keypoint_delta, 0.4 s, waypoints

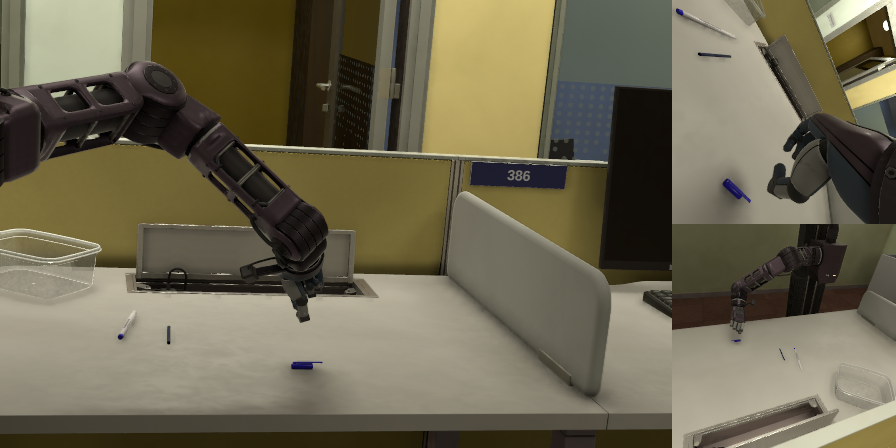R -14 470 1581, 25 94 22, -23 -16 96, 10, tips 14 23 90, 14 55 91, 5 36 62, -8 34 55, -18 33 50. Camera 545, 2 20 98, 100 -8 0

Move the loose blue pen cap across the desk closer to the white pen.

R535543499445510458448518450t500500501i500499501m500500500r500500499l500500499
